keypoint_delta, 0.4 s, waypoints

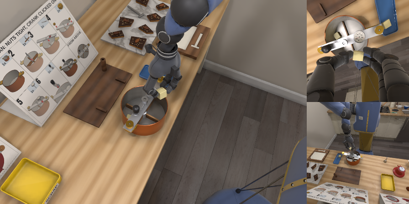R 74 737 526, -1 100 -3, 78 3 63, 25, tips 0 -23 176, 15 23 178, -15 24 178. Camera 901, 6 84 54, 100 -7 0

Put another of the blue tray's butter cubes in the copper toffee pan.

R472518456528496484496498475t500507498i500495499m500495499
